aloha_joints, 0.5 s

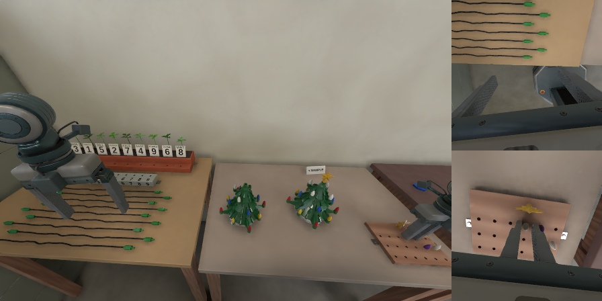R joints 108 103 -120 92 85 -78 1, 334 -748 775, 0 0 -100, -18 -98 0, 22. L joints 137 59 -123 133 112 -82 66, 416 300 1014, 0 0 -100, 0 -100 0, 128. Torso joints 630. Base. Camera 140 -12 1372, 81 -10 -58, -12 -99 0
[2.386, 1.035, -2.143, 2.328, 1.961, -1.428, 1.149, 1.00, 1.886, 1.789, -2.098, 1.608, 1.492, -1.355, 0.024, 0.17, 0.630, 0.000, 0.000, 0.000]

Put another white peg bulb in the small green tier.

[2.386, 1.035, -2.143, 2.328, 1.961, -1.428, 1.149, 1.00, 1.885, 1.789, -2.095, 1.615, 1.490, -1.356, 0.031, 0.17, 0.630, 0.000, 0.000, 0.000]
